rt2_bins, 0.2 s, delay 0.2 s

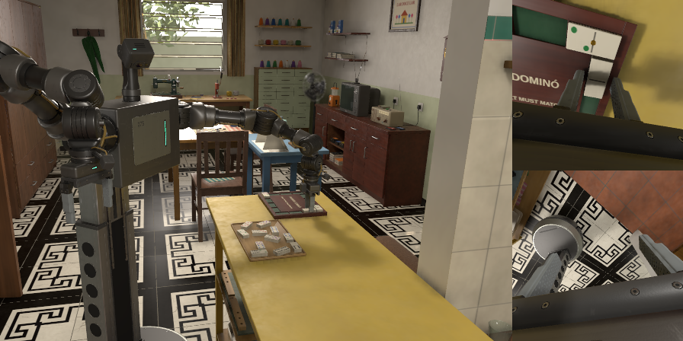R 353 -540 344, 0 0 -100, 0 -100 0, 110. L 580 507 35, 0 0 -100, 62 -79 0, 38. Base. Camera 1114 -1291 734, -39 88 -28, 91 41 2

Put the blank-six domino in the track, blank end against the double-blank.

0 128 128 128 128 128 128 0 133 100 138 128 127 158 166 128 128 128
